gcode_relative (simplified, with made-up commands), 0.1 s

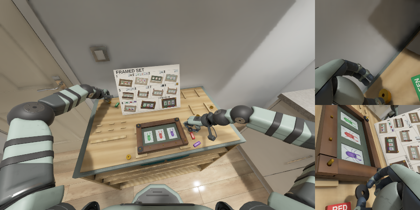R 444 -190 908, 0 0 -100, 56 83 0, 12, tips 14 22 91, 15 56 92, 5 38 55, -8 35 49. L 700 368 907, 13 2 -99, -97 -19 -14, 34, tips 13 -16 105, 20 -62 105, 5 -62 105, -8 -34 56. Base. Head 0 47. Camera 135 0 1450, 68 0 -73, 0 -100 0

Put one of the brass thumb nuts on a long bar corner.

T1 G91 G1 X-16.3 Y10.2 Z7.5 A0.0 B0.3 C3.9 S0.0
T2 G91 G1 X0.0 Y0.0 Z0.0 A0.0 B0.0 C0.0 S33.4
